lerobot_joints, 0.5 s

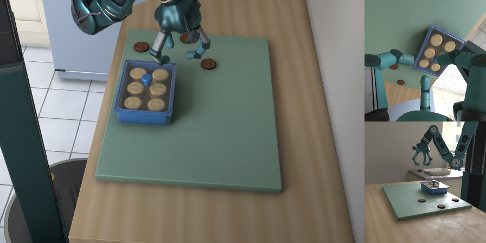R joints 60 8 140 20 -112 163, 263 -246 1106, -2 2 -100, -88 48 3, 46, tips 0 -31 137, 27 16 137, -27 16 136. Torso joints 836. Base. Camera -48 -1098 1829, 26 65 -72, 94 -33 4
{"j1.pos": 59.7, "j2.pos": 7.7, "j3.pos": 139.9, "j4.pos": 20.5, "j5.pos": -112.1, "j6.pos": 162.9, "grip.pos": 31, "thumb_x.pos": 0.0, "thumb_y.pos": -30.6, "thumb_z.pos": 136.6, "index_x.pos": 26.9, "index_y.pos": 15.5, "index_z.pos": 136.5, "middle_x.pos": -27.3, "middle_y.pos": 15.8, "middle_z.pos": 136.4, "t1.pos": 836.2, "forward.pos": 0.0, "left.pos": 0.0, "turn_left.pos": 0.0}

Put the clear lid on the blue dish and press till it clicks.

{"done": true}
